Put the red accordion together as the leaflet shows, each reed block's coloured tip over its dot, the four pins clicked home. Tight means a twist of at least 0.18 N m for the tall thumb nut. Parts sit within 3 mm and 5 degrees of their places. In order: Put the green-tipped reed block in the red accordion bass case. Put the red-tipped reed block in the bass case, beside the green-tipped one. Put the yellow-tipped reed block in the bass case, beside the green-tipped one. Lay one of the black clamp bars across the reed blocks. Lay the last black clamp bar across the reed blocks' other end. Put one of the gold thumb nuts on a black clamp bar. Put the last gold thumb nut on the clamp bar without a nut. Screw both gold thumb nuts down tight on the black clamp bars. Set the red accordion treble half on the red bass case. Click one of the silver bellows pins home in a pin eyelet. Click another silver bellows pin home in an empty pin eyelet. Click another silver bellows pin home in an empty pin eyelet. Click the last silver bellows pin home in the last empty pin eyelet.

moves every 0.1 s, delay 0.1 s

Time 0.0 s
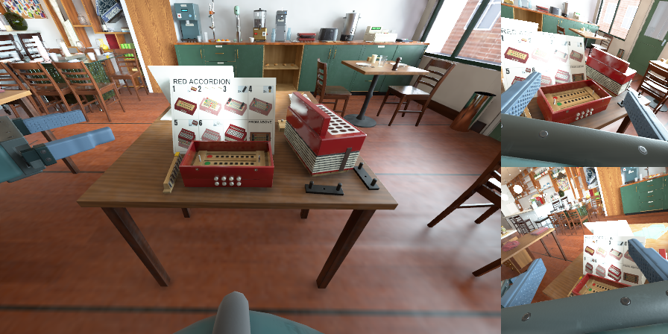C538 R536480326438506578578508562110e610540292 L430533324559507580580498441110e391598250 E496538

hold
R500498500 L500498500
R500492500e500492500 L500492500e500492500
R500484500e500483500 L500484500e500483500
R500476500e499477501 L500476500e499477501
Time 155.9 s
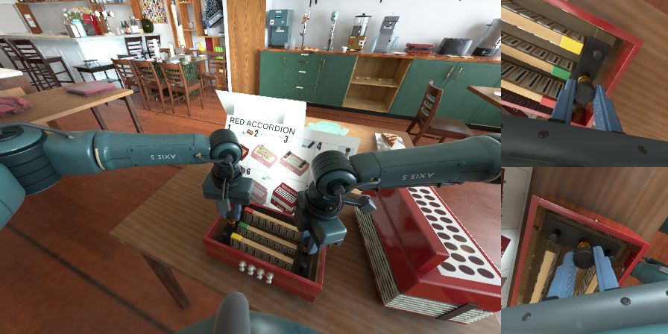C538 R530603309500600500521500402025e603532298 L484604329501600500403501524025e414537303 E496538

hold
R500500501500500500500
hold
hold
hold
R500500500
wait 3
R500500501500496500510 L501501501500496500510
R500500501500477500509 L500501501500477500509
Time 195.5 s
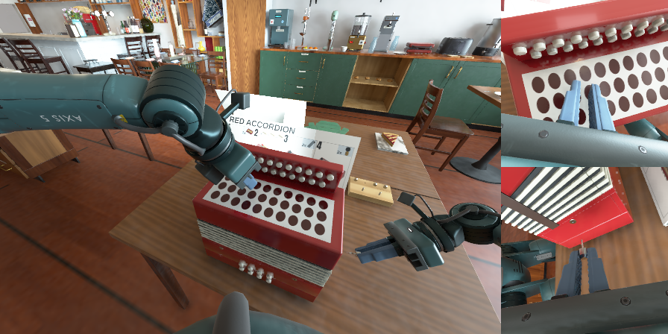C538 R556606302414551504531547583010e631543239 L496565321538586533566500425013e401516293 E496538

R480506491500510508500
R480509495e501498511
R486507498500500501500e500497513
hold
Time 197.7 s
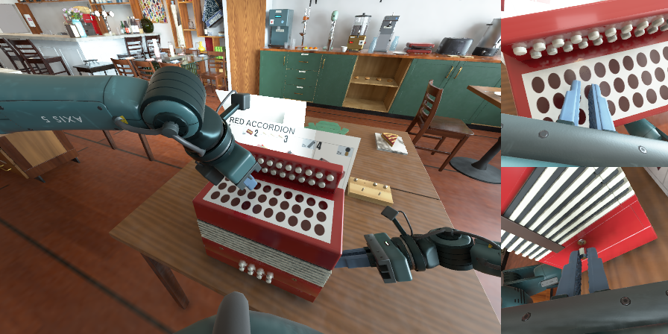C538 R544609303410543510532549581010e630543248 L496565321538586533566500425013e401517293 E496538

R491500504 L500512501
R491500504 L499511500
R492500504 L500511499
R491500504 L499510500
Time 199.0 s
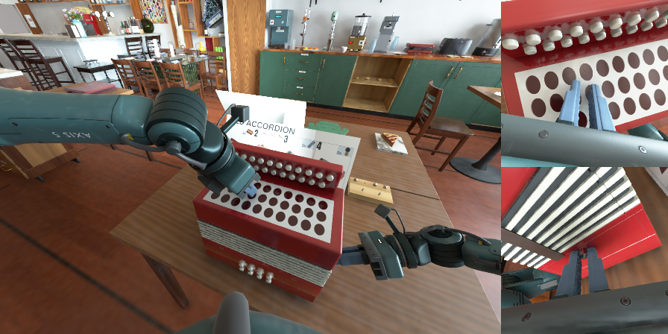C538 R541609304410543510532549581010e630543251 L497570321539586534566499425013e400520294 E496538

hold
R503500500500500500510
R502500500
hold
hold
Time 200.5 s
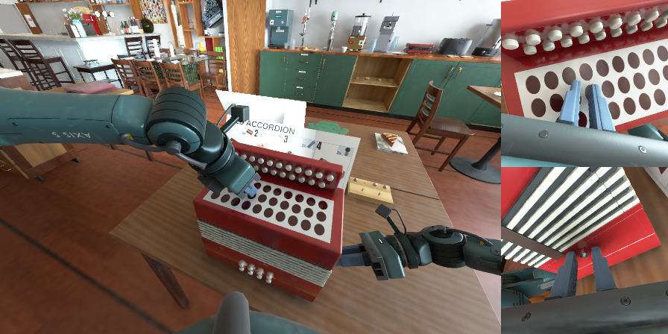C538 R541609304410543510532549581020e630543251 L497570321539586534566500425013e400520294 E496538

R512501496500499499500 L499499501
R521500493500496496500 L499489500e504490498
R523498494500490491500 L501480500e503487497
R520497497501484485506 L501478499e502486496
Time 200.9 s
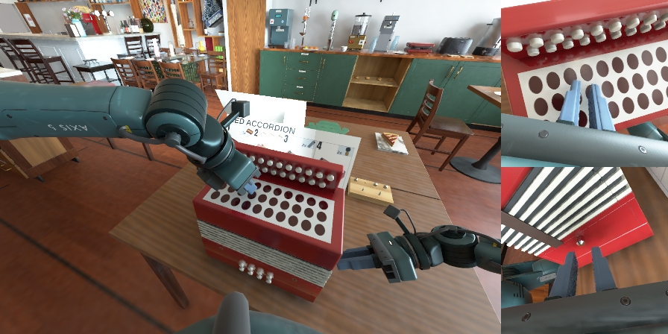C538 R548609302413549504530546583020e630543246 L496566321538586533566500425013e401516293 E496538

R520498500501480481500 L500487500e501493498
R523498502501478479500
R525498504502478478500
R525498507503478479500
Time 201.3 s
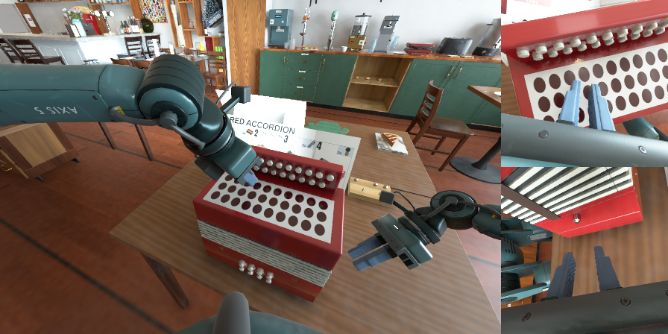C538 R558608303434572482515537591026e630542252 L496563321538586533566500425013e401515293 E496538

R524498509504480482500
R522499510504483484500
R520500510505485486500
R519500512505486488500 L500500500
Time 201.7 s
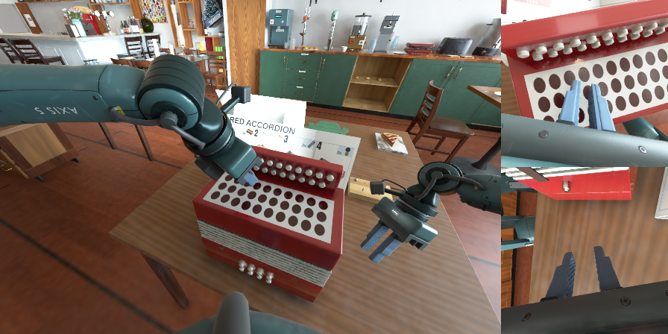C538 R568607307460587473499530596026e628540260 L497563321538586533566500425013e401515293 E496538

R523500516506483486500
R528500521508480484500
R530501525510480483500
R530501526510482485500
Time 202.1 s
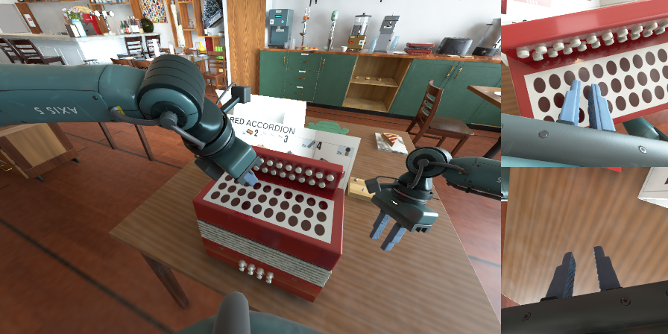C538 R579607315487596476479521595026e626539266 L497563321538586533566500425013e401515293 E496538

R526501524509484488500
R522501522508486490500e496496508
R524502526509485489500e496494508
R530502533512482487500
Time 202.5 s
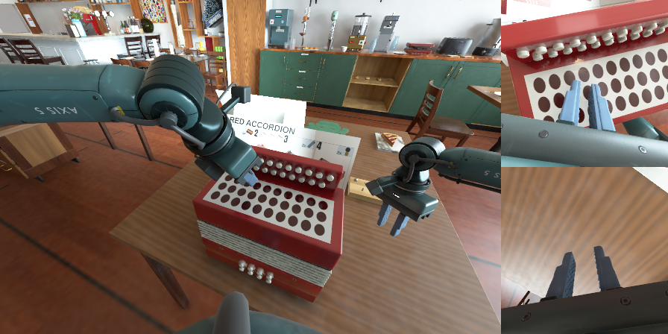C538 R590608326508599488460514591026e624537270 L497563321538586533566500425013e401515293 E496538

R535503541515480487500
R537504545516479487500
R538504548517479488500
R537504550517479489500
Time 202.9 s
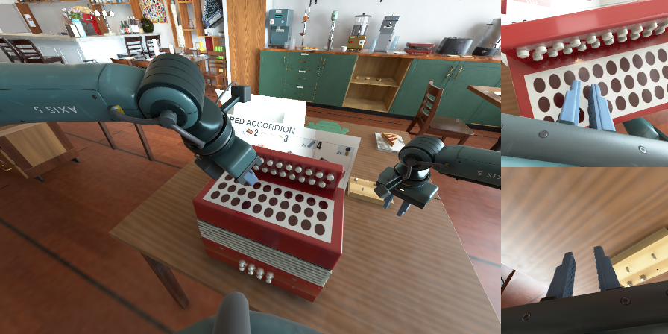C538 R605609345526595516436505577026e623537271 L497562321538586533566500425013e401515293 E496538

R535505551515481490500
R532507550512485492500
R528509550508490495500
R524511548505495498500e481504531
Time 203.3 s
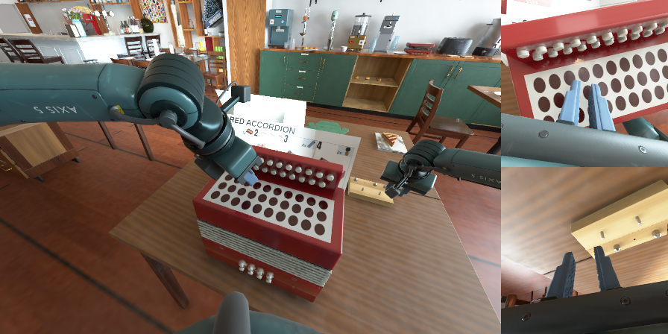C538 R618611366531587538421501561026e621539277 L496562321538586533566500425013e401515293 E496538

R518511540e480504531
R513508530
R507505516
hold
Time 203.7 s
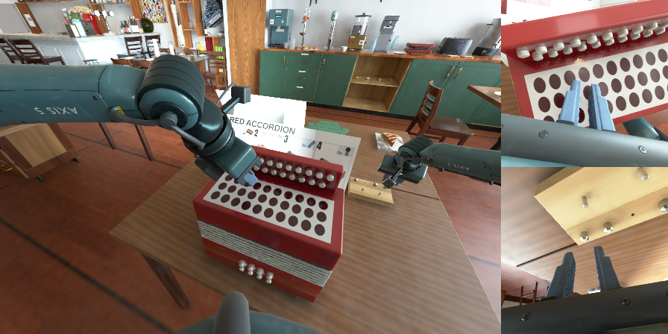C538 R624615379530587540420501560026e614541287 L496563321538586533566500425013e401515293 E496538

hold
R499500500
R499501500
R498505500
R497510499500500500496
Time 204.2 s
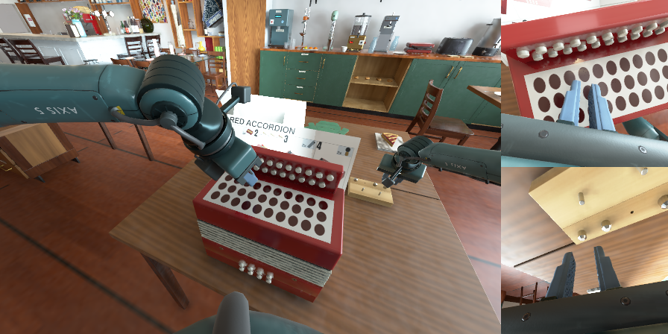C538 R624615379530587540420500560026e614541287 L497563321538586533566500425013e401515293 E496538

R498511499
R499511499
R499510500
R499509500
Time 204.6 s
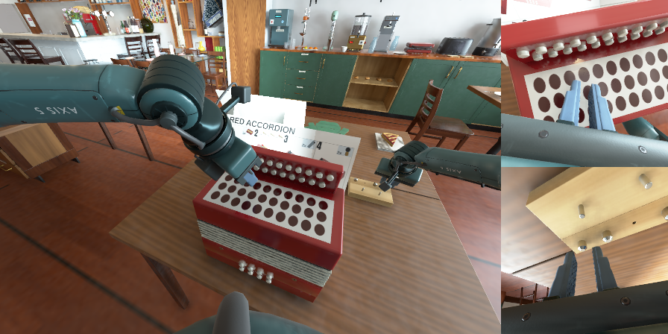C538 R623620379530587540420500560022e613543288 L497563321538586533566500425013e401515293 E496538

R500506500
hold
hold
hold
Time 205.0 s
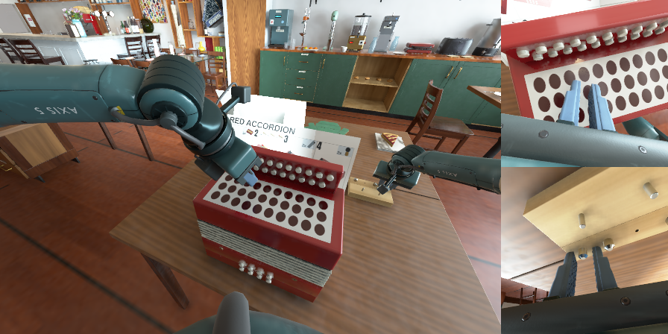C538 R623622379530587540420500560022e612544288 L497563321538586533566500425013e401515293 E496538

R500500500500500500497
R501500499500500500478
hold
hold
hold
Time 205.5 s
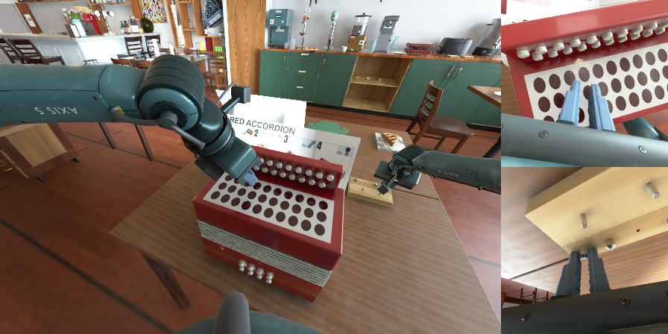C538 R623621379530587540420500560011e613544288 L497563321538586533566500425013e401515293 E496538

hold
hold
R500492501 L500492500
R500482501 L500485500
R500475500 L500482500
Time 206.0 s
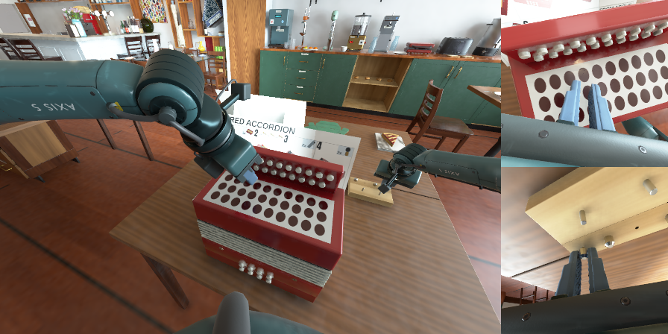C538 R623618379530587540420500560011e613542287 L497559321538586533566500425013e401514292 E496538

R500474500 L500484500
R500476500 L500490500
R500479500
R500487500 L500500500
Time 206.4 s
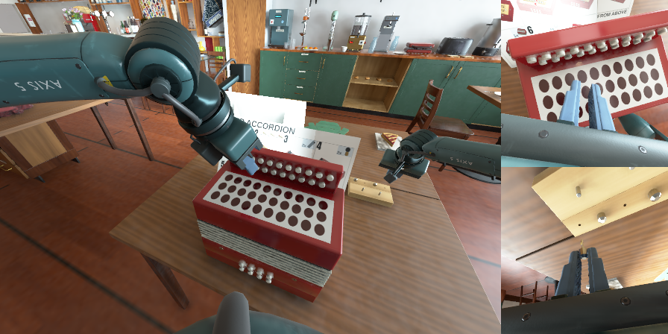C538 R623608379530586540420500560011e615539285 L496555321538586533566500425013e401512292 E496538

hold
hold
hold
B497498500
B489494500
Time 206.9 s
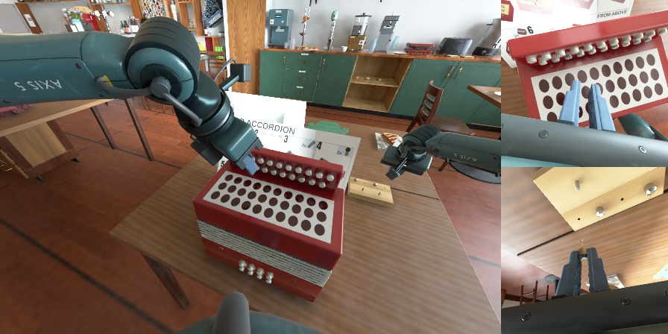C538 R623607379530586540420500560011e615538285 L497555321538586533566500425013e402512291 E496538

B478487499
B466480498
B457474498
B450470498
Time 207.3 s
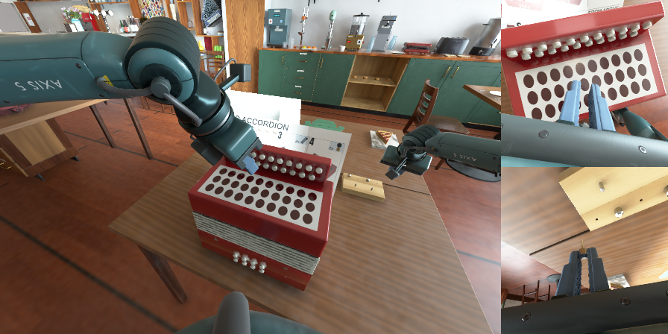C538 R623607379530587540420500560011e617538282 L497555321538586533566500425013e403512289 E496538

B447468498
B446467498
B448469498
B452472498
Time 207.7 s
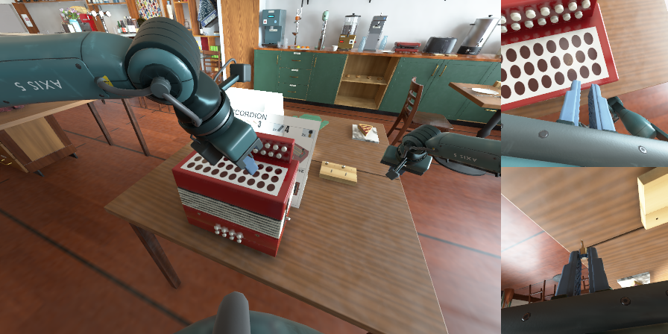C538 R623607379530586540420500560011e617538282 L497555321538586533566500425013e403512289 E496538

B459476498
B469481499
B481488499
hold
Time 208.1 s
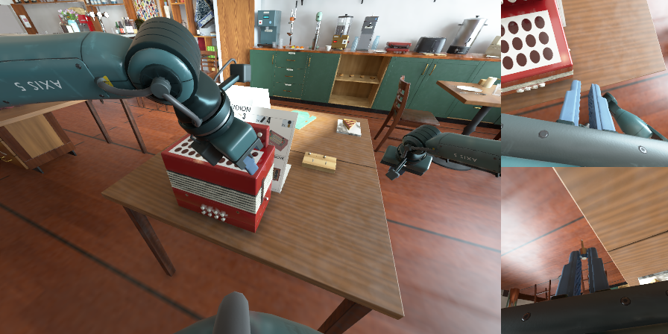C538 R623607379530586540420500560011e615539285 L496555321538586533566500425013e402512292 E496538

hold
hold
hold
hold
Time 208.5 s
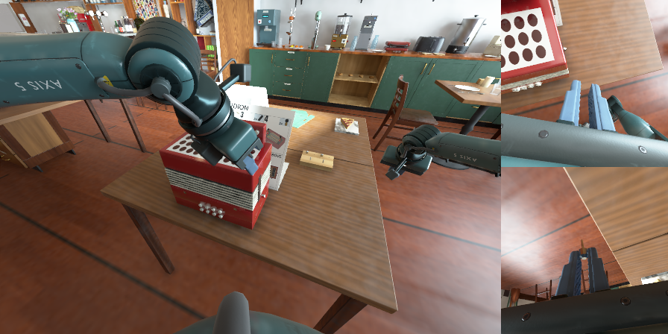C538 R623607379530587540420500560011e615538285 L497555321538586533566500425013e402512292 E496538

hold
hold
R489499491497495500500 L497503510500496500500
R477498482494490499500 L493506522500492500500
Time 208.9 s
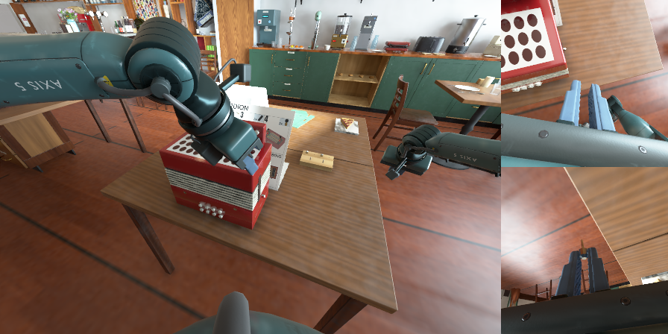C538 R622607378529587539418501558011e616538284 L496555323537586534568500426013e401512292 E496538

R467498473492486499500 L489509533500488500500
R460498467490483499500 L486510540500486500500
R457497464489482499500 L485512544500484500500
R456497463488481499500 L485512546500483500500
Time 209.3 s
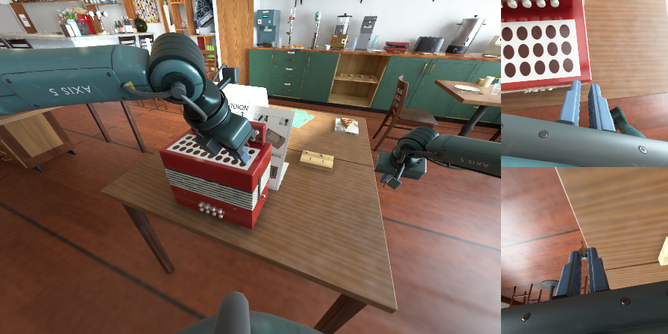C538 R606605364523591534407509537011e620536278 L491560339530587540581500441013e403515294 E496538

R455497463488481499500 L485512545501484500500
R455497463488481499500 L486511542501485500500e510503506
R455497463489480498500e498493502 L489509534500487500500
R455497464489479497500 L492506525500491500500
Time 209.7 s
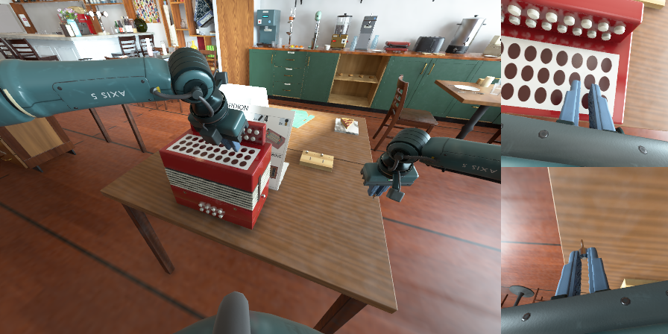C538 R587604349517596524401516507011e621535276 L485565356520587545592500460013e407517297 E496538

R455498465489479496500 L495503513501495500500
R453498467489478494500
R453498469490477491500
R453499471490475489500
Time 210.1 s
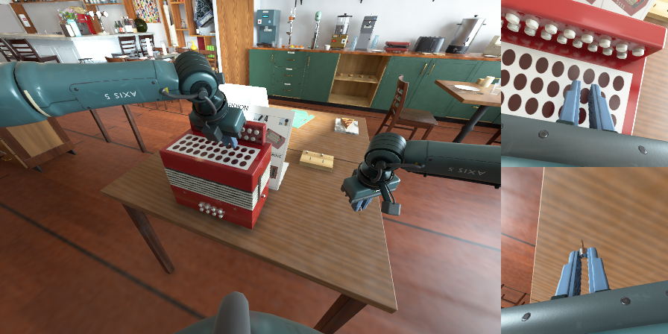C538 R568603334520597516407524473011e616532283 L484566360518587547593500464013e408517297 E496538

R453499472491474488500
R453499473491474488500e462488538
R453499475492474488500e453488539
R454500479494475487500
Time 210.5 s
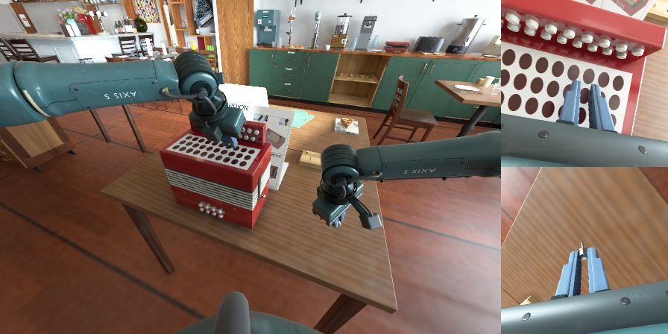C538 R548603323532594514430533437011e600528299 L484566360518586547593500464013e408517297 E496538

R455501482496474486500
R456501488499474486500
R458502493502474486500
R459503496503474486500
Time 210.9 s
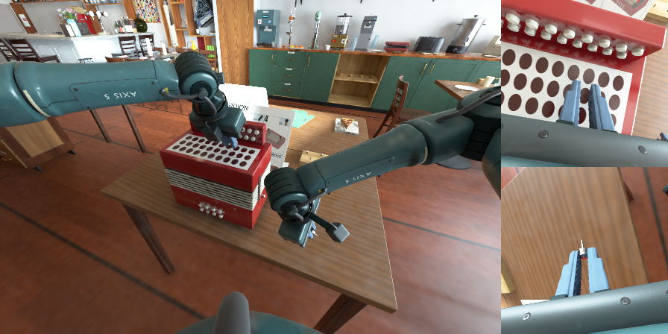C538 R529603317544586527466543416011e574527312 L484566360518586547593500464013e408517297 E496538

R459502497504474486500e434496510
R459502499504474486500e430488502
R459502502506473487500e434489496
R460504505508473488500
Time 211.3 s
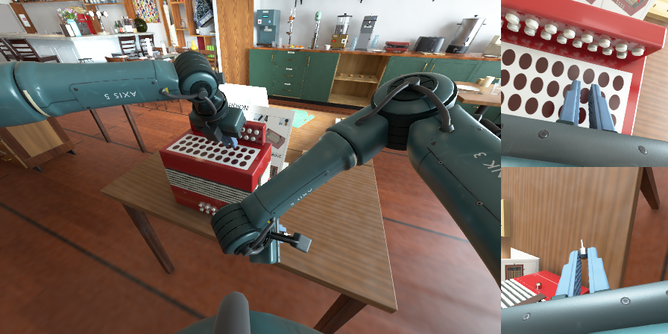C538 R512604317546573550510552415011e545523314 L484566360518586547593500464013e408517297 E496538

R461505510510474490500
R463505514511474492500
R463505517513473493500e469506492
R463505517513474494500e473508492
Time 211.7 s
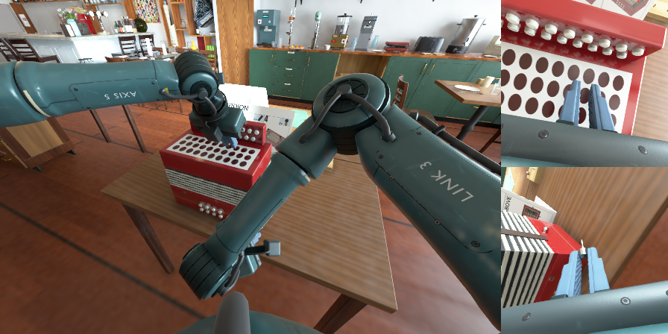C538 R496606322530557576547560436011e527525310 L484566360518586547593500464013e408517297 E496538

R465506516513475494500e473506490
R467505515512476495500e480506492
R473504511509481496500e487508495
R481503507506487497500e495509499
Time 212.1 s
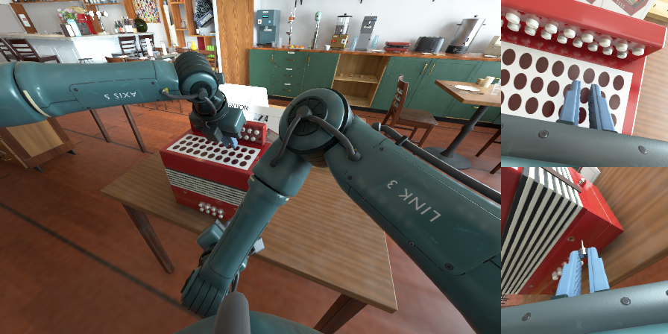C538 R482608328506541591569564466011e518528307 L484566360518586547593500464013e408517297 E496538

R490502504504493499500e498506500
Re501503501
hold
hold
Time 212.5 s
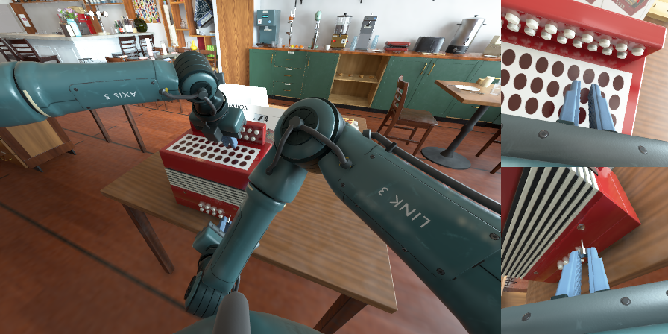C538 R479609329501538592571564473011e518530307 L484566360518586547593500464013e408517297 E496538

R502500503
R503500507
R504500509500501499500
R504500509
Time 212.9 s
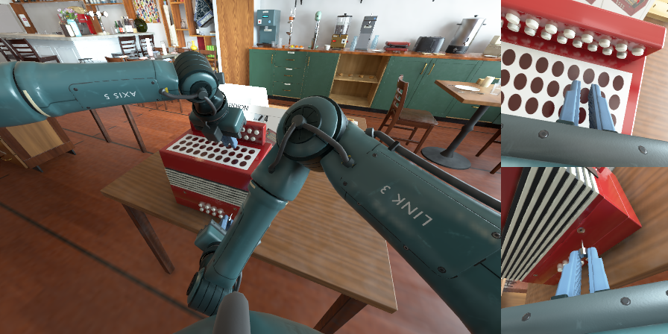C538 R480609332502538592572564472011e519530307 L484566360518586547593500464013e408517297 E496538

R503500507
R502500506
R502500505
R502500505
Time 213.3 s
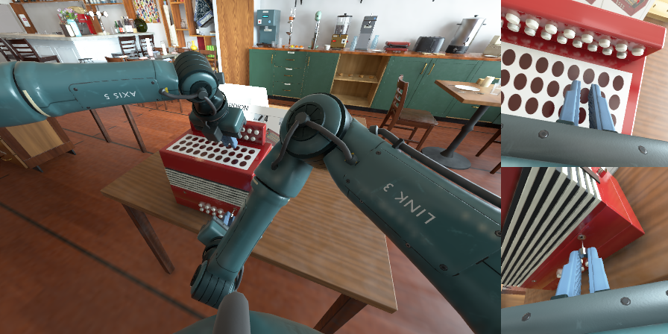C538 R481609334502538592572564472011e520529308 L484566360518586547593500464013e408517297 E496538

R502500505
R502500505
hold
hold
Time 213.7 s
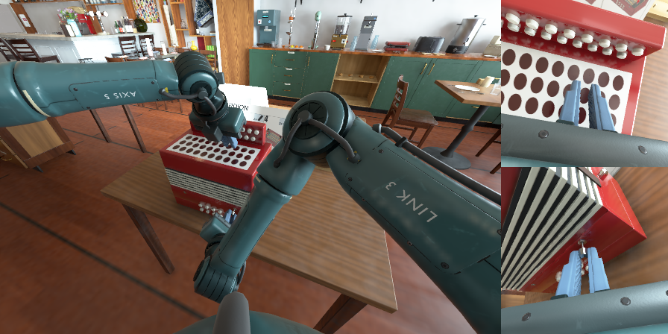C538 R482609336502538592572564472011e521528308 L484566360518586547593500464013e408517297 E496538

hold
R502500504 L500505500
R503500507 L500509500
R504500510 L500511500
R504500510 L501511500
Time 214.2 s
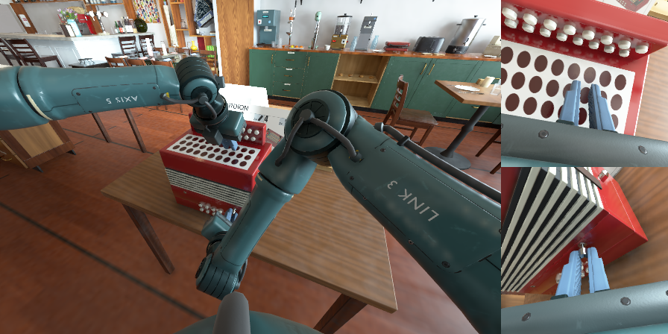C538 R483609337502538592572564472011e522528308 L484569359518586547593500464013e408519298 E496538

R504500510 L501511500
R504500511 L500511501
R504500511
L500509502
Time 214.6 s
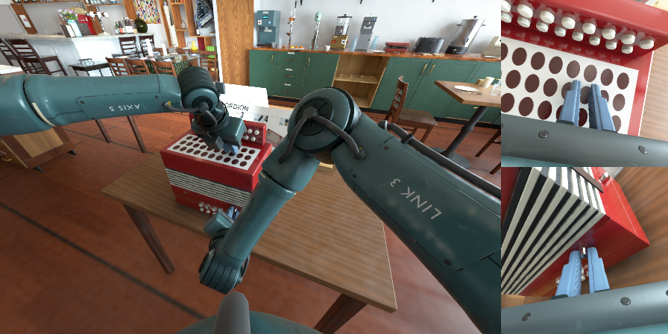C538 R483609339501539592572564472011e522528309 L484570360518586548593500464012e407520298 E496538

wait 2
R501500504
R500500501
R500500500
R499500499
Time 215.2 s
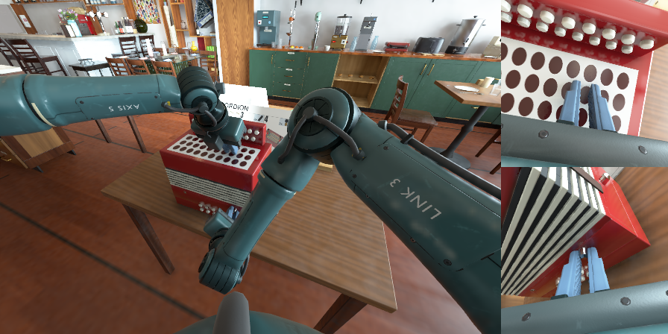C538 R483609339502538592572564472011e522528309 L484570359519586547593500464012e407520298 E496538

L500509502
R499500499500500500510
hold
R500501500
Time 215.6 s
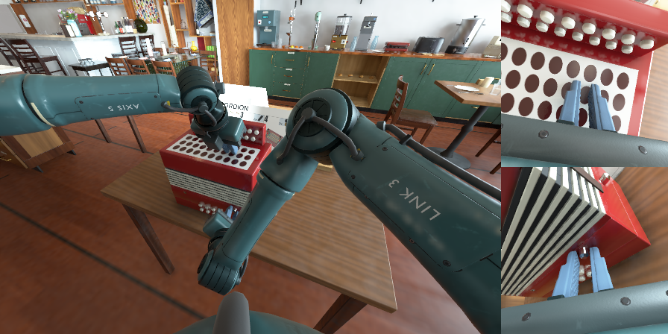C538 R483609339502538592572564472021e522528309 L484570359519586548593500464012e407520298 E496538

hold
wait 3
R497500491e497503499 L500498501
R496497482e495502498 L500487500
R504487481e501492499 L499474497
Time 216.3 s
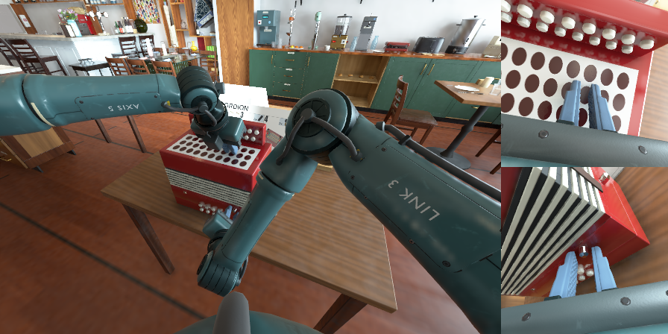C538 R482609336502538592572564472021e521528308 L484569359518587547593500464013e408519297 E496538

R515477484e510482501 L497467492
R522481487 L494465486
R525490490 L492465481
R525503491 L492470481
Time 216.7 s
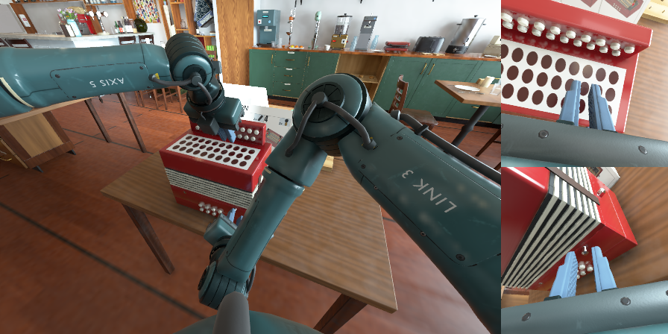C538 R489602329502538592572564472021e525522308 L482556355518586547593500464013e405512294 E496538

R523514490 L494478486
R519519491 L497489493
R514518494
R508512497
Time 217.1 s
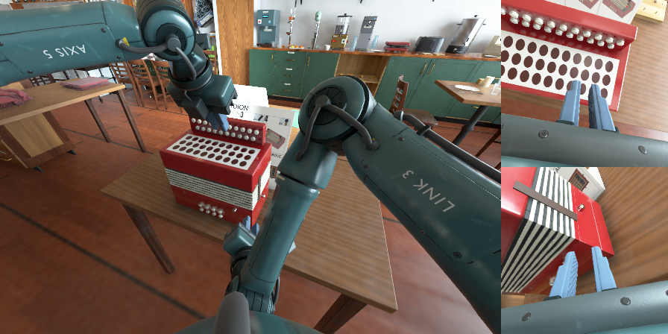C538 R498607325502538592572564472021e525527310 L480548350518586547593500464013e403509291 E496538

hold
hold
R500500500
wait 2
B501500498
B501498493
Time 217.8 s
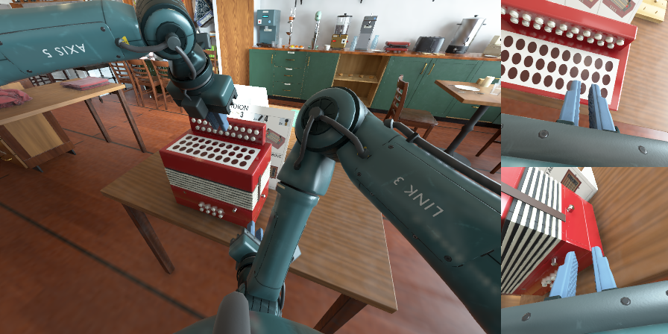C538 R499609325502538592572564472021e525528310 L480548350518586547593500464013e403510292 E496538

L500500500 B502495485
B502493476
B503491468
B503488460
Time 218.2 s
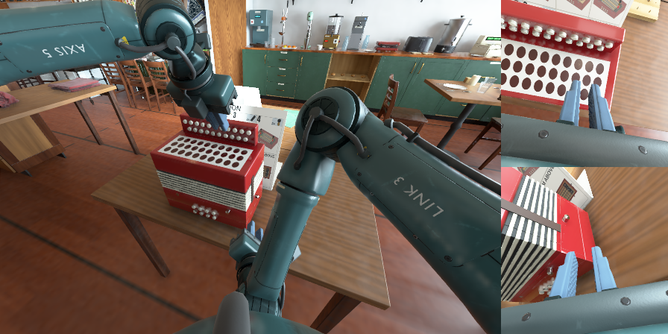C538 R499609325502538592572564472021e527528310 L480548350518586547593500464013e404510293 E496538

B504485453
B505484446
B505482440
B505480434
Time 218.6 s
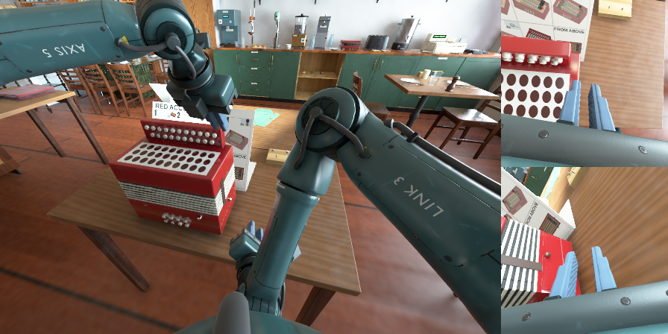C538 R499609325502538592572564472021e528528309 L480548350518586547593500464013e406509294 E496538

B505479430
B506478426
B506476422
B506475418
